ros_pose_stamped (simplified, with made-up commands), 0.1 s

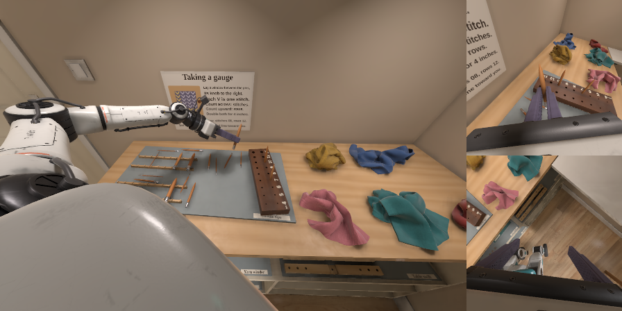R 274 -280 331, 15 3 -99, -29 -95 -8, 128. L 549 423 154, 70 -42 -58, -34 -91 25, 11. Base. Head 42 41. Camera 132 57 545, 56 51 -66, 67 -74 0
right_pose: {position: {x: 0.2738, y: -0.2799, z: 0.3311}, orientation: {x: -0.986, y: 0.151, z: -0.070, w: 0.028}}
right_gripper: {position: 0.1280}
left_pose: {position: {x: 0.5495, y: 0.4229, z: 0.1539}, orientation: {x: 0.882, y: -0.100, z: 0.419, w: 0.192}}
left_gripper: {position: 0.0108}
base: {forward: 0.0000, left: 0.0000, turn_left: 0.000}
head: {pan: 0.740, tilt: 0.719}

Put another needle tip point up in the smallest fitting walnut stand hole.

right_pose: {position: {x: 0.2739, y: -0.2799, z: 0.3311}, orientation: {x: -0.986, y: 0.151, z: -0.070, w: 0.028}}
left_pose: {position: {x: 0.5771, y: 0.3943, z: 0.1520}, orientation: {x: 0.850, y: -0.142, z: 0.463, w: 0.207}}
left_gripper: {position: 0.0000}
head: {pan: 0.738, tilt: 0.720}
